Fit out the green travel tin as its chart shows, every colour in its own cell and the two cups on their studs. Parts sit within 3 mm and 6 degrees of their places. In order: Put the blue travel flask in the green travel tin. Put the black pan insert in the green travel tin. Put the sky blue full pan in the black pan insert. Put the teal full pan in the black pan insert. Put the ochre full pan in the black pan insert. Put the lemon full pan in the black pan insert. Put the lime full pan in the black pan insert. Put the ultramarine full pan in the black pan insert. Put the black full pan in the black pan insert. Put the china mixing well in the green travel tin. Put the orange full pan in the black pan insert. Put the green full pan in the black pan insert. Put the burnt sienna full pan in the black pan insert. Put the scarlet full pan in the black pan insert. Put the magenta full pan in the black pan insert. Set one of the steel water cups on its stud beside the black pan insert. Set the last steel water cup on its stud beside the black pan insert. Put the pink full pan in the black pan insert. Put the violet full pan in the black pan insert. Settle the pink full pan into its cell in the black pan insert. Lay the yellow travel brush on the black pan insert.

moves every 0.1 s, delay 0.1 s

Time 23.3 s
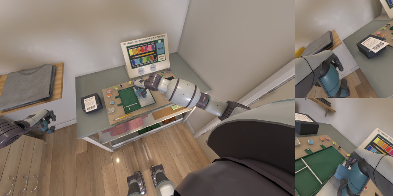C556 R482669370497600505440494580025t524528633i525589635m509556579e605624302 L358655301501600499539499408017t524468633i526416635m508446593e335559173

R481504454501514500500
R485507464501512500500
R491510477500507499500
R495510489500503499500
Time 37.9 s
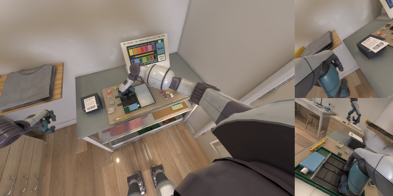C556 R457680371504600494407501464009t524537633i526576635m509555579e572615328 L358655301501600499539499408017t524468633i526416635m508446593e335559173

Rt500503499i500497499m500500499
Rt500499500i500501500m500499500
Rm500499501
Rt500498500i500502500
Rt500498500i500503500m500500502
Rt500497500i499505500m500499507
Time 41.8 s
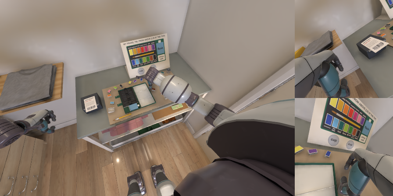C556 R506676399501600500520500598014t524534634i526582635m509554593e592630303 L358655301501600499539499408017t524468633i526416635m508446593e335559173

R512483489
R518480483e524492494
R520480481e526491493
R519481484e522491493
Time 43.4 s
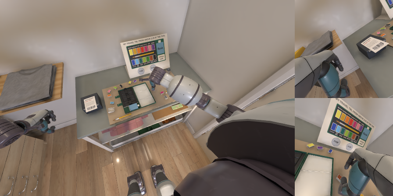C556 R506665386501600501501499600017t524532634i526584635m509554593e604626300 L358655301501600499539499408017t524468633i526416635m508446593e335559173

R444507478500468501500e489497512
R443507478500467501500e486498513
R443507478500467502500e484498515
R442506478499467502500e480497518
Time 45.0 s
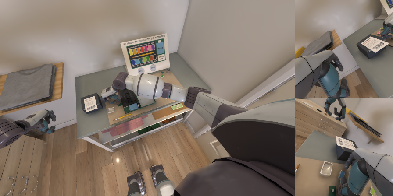C556 R428676356498600501400498505017t524532634i526584635m509554593e563620326 L358655301501600499539499408017t524468633i526416635m508446593e335559173

hold
hold
R500504500
R500507500500499500500
R500508499
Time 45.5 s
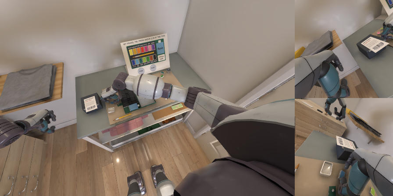C556 R428677356498600501400498506017t524532634i526584635m509554593e563620326 L358655301501600499539499408017t524468633i526416635m508446593e335559173

R500506500
R500504500
hold
hold
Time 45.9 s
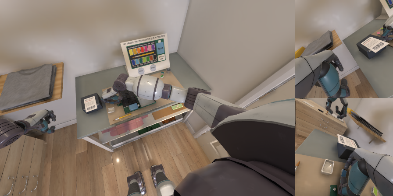C556 R428679356498600501400498505017t524532634i526584635m509554593e563621325 L358655301501600499539499408017t524468633i526416635m508446593e335559173

hold
Rt500504500i500496500
Rt500505500i500495500
hold
Ri500495500
Rt500499499i500498499m500500499
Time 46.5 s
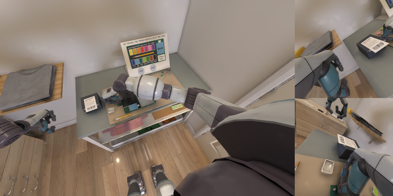C556 R428679356498600501400498505012t524535634i526580636m509554593e563621325 L358655301501600499539499408017t524468633i526416635m508446593e335559173

Rt501501498i501497498m500500497
R500498500m500499496
R500493500t501504499i501496499m500500496
R503486504501498500500t500504499m500500496
R509480511503494499500t500505499i500495499m500500496
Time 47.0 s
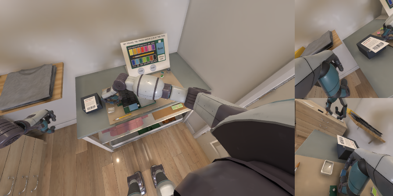C556 R428678356498600501400498505012t525535633i526579635m509554589e563620325 L358655301501600499539499408017t524468633i526416635m508446593e335559173

R517481521505489498500t500506498i501494498m500500496
R527488533507484496500m500500496
R532496539508481495500
R532500540508481495500m500500496
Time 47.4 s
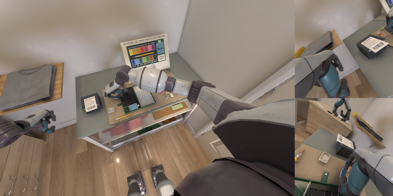C556 R437671366501600510401502487012t524535633i527579636m509554584e567613331 L358655301501600499539499408017t524468633i526416635m508446593e335559173

R525504531507485495500
R516506520504490496500
R508506509502495498500m500501498
R503503504
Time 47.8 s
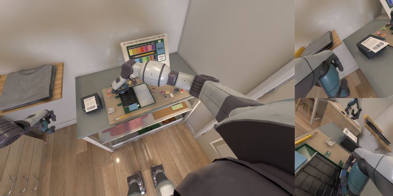C557 R446673378504598518406509468012t524535633i527579636m509554580e569607335 L358655301501600499539499408017t524468633i526416635m508446593e335559173

hold
hold
hold
R499502501496501498500
R499504502492502496500
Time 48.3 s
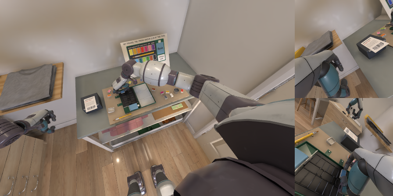C556 R446673379504598519406510468012t524535633i527579636m509555579e569607335 L358655301501600499539499408017t524468633i526416635m508446593e335559173

R499505502490502496500
R499506501491502497500
R500506501494501498500
R500505500
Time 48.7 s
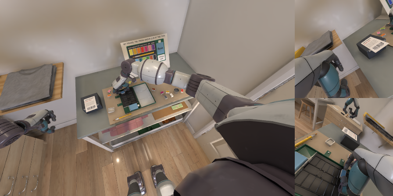C557 R446675379509599507405510469012t524535633i527579636m509555579e564607336 L358655301501600499539499408017t524468633i526416635m508446593e335559173

R499503498e499498502
R499501497500500500500
R500501500494500502500
R500503503488499504500
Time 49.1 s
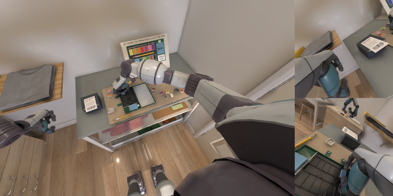C556 R446677378510599504406511469012t524535633i527579636m509555579e562606337 L358655301501600499539499408017t524468633i526416635m508446593e335559173

R501504504486499504500
R501504504488500504500
hold
R500501500498500501500
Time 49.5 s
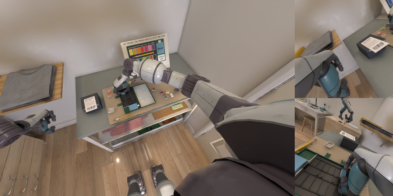C557 R446678378504599487405500467012t524535633i527579636m509555579e558608336 L358655301501600499539499408017t524468633i526416635m508446593e335559173

hold
R500501500
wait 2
Rt501503499i500497499
Rt499500500i500499500
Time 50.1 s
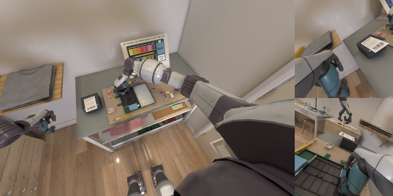C556 R446678379503599486406498467012t524535633i527579636m509555579e557609336 L358655301501600499539499408017t524468633i526416635m508446593e335559173

Rt500499500i500501500
hold
Rt500498500i500502500
Rt500498500i500502500
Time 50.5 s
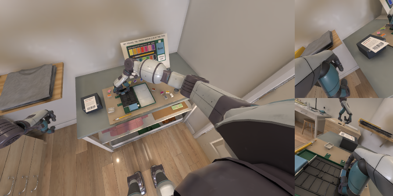C556 R446678379503599486405498467013t524534633i527580636m509555579e557609336 L358655301501600499539499408017t524468633i526416635m508446593e335559173

Rt500496500i500504500
Rt500498500i499504500m500499506
Rt500499500m500500507
Rt500501500m500500507
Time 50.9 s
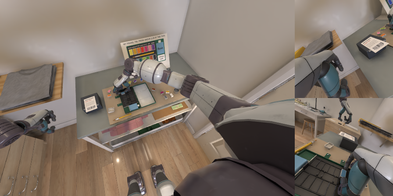C556 R446678379503599486405498467018t524531633i526583636m509555580e557609336 L358655301501600499539499408017t524468633i526416635m508446593e335559173

R500497500m500500507
R500492500
R505487504500501500500m500500504
R514485510501503499500m500500502
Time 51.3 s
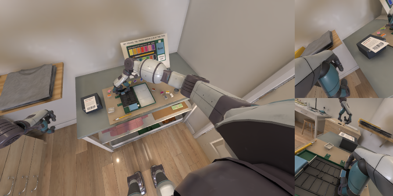C556 R446677379503599486405498467018t524532633i526585636m509554590e558608336 L358655301501600499539499408017t524468633i526416635m508446593e335559173

R525487517501507499500m500500502
R534491524501510499500
R543496530502512499500e535492499
R548498533502512500500e537491497
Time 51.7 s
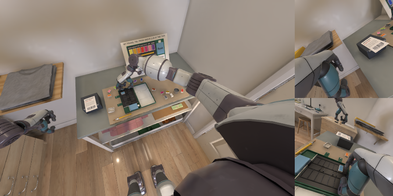C556 R453672384503599487403500474018t524532633i526585636m509554592e567606337 L358655301501600499539499408017t524468633i526416635m508446593e335559173

R551500535502513500500
R552501535503514499500
R551501535503514499500
R551500536503514500500
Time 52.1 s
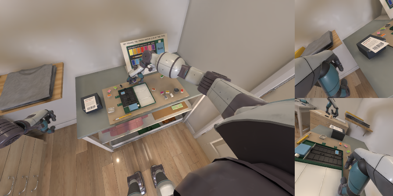C556 R476671400502599490400501495018t524532633i526585636m509554592e581603335 L358655301501600499539499408017t524468633i526416635m508446593e335559173

R551500536503514500500e528491494
R551501534503514500500e526491495
R550500535504514500500m500500501e523492495
R551501535504514499500e520494494
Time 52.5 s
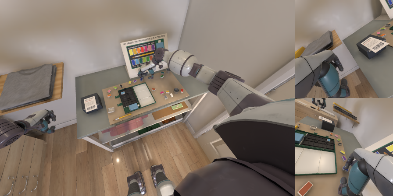C556 R497671415500600493401501515018t524532633i526585636m509554592e593600333 L358655301501600499539499408017t524468633i526416635m508446593e335559173

R551501535504514500500e518494495
R551500535503514500500e516494496
R548503533503513500500e512495497
R543506531504511500500
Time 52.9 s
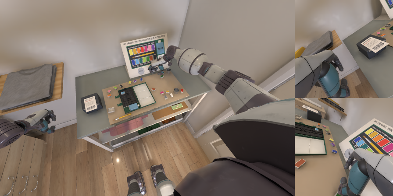C556 R519671430499600498406500535018t524532633i526585636m509554593e600597331 L358655301501600499539499408017t524468633i526416635m508446593e335559173

R533508524503509500500
R520512513502506500500
R507511505
R501506502
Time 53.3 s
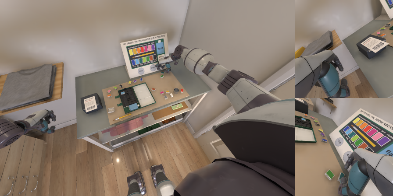C556 R533674440498600501412498547018t524532633i526585636m509554593e601597330 L358655301501600499539499408017t524468633i526416635m508446593e335559173

R500502500
hold
R500501499
hold
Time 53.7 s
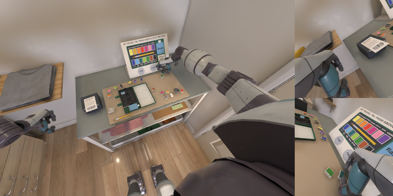C556 R534676440499600502412498547018t524532633i526585636m509554593e601598330 L358655301501600499539499408017t524468633i526416635m508446593e335559173

hold
R500504500
R500507500
R500509500
